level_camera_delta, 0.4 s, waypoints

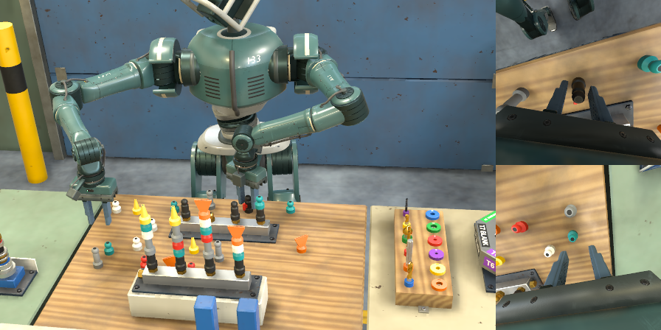R -452 1072 1565, -1 100 1, -99 -1 16, 36. L -62 1147 1728, 0 100 0, 79 0 -61, 36. Base. Camera 1179, -3 51 86, 100 6 0

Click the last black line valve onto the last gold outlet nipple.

R500500500500501500500 L500505500499499501480 B500500500
